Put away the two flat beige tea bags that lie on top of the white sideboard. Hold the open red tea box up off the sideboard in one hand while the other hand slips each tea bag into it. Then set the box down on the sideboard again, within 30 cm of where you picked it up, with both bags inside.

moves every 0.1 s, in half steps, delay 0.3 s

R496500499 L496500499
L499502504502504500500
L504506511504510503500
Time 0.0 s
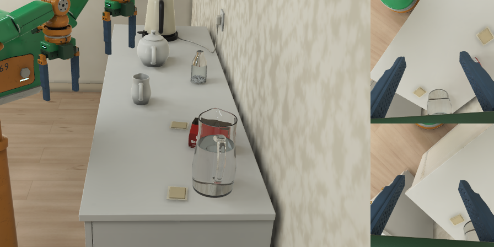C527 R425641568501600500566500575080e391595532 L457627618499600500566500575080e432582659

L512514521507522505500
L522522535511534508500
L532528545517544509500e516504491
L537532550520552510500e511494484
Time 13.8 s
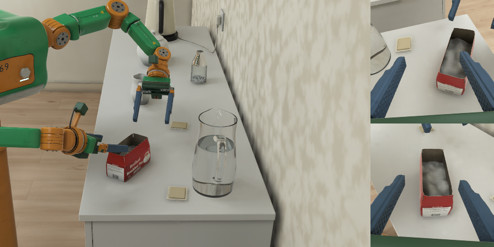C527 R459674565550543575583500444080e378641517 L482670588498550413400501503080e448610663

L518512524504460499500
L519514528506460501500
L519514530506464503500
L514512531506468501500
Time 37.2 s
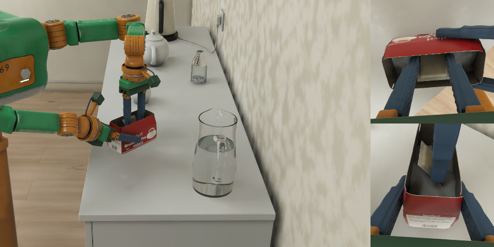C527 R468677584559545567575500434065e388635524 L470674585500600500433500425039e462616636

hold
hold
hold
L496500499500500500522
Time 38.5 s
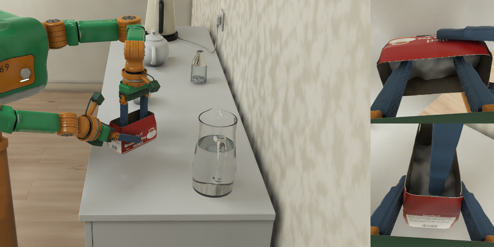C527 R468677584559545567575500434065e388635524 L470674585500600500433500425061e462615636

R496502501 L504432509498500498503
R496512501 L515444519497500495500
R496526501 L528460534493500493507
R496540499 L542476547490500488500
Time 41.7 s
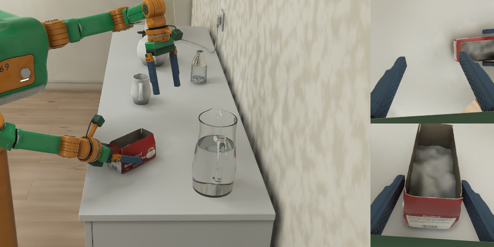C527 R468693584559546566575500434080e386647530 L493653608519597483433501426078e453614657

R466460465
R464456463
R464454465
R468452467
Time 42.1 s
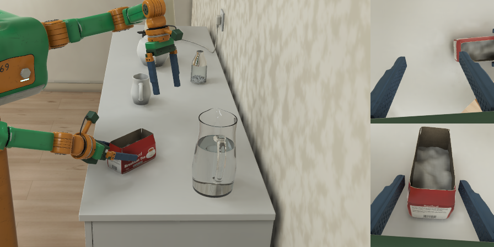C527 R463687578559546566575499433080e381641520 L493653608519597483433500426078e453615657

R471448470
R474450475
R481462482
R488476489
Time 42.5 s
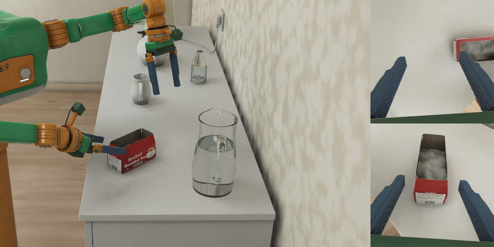C527 R456677570559546566575499433080e374633512 L492653608519597483433500426078e453615657

R494488497
hold
R496498501
hold
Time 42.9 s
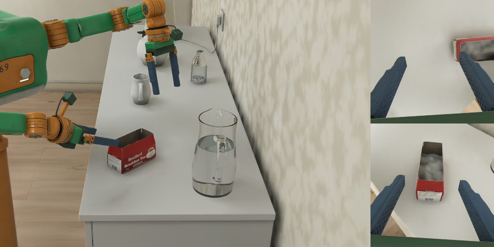C527 R453670567559546566575499434080e371629509 L492653608519597483433500426078e453615657

hold
hold
hold
hold
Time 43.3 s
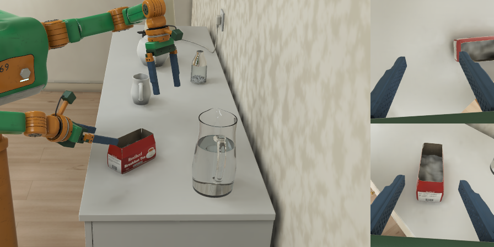C527 R453670567559546566575500434080e371629509 L493653608519597483433501426078e453615657

hold
hold
hold
hold
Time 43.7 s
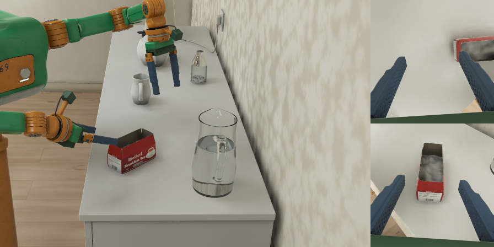C527 R453670567559546567575500434080e371629509 L493653608519597483433501426078e453615657

hold
hold
hold
hold
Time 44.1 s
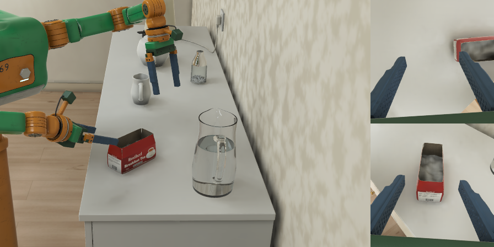C527 R453670567559546567575500434080e371629509 L493653608519597483433501426078e453615657

done
